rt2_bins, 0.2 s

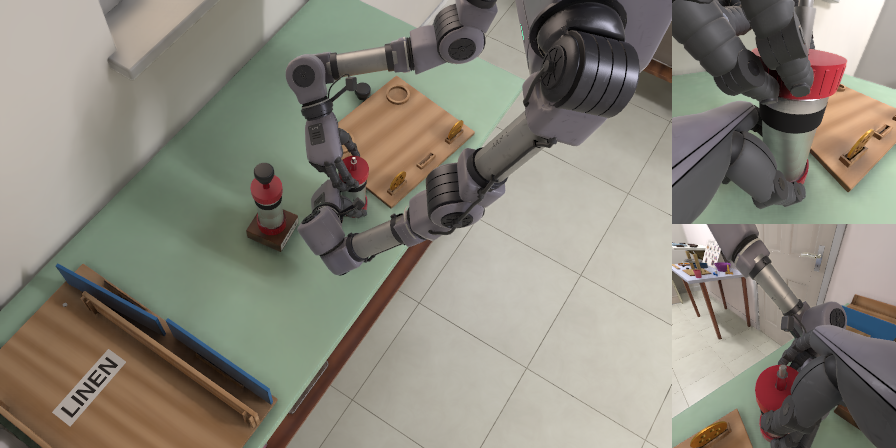R 337 0 146, -49 8 -87, 15 99 0, 60, tips 15 6 125, 24 81 126, 5 82 126, -11 40 66, -27 38 60. L 332 -2 21, -57 -30 -77, -46 89 0, 54, tips 16 -12 125, 23 -80 125, 5 -82 125, -12 -43 56, -28 -40 51. Base. Camera 377 876 1419, 0 -51 -86, -100 1 -1

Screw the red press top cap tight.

0 128 128 128 128 128 78 98 128 128 128 128 125 128 128 130 128 128 128 128 128 128 128 128 128 128 129 128 174 152 128 128 128 128 128 128 128 128 128 128 128 128 128 128 128 128 128 128
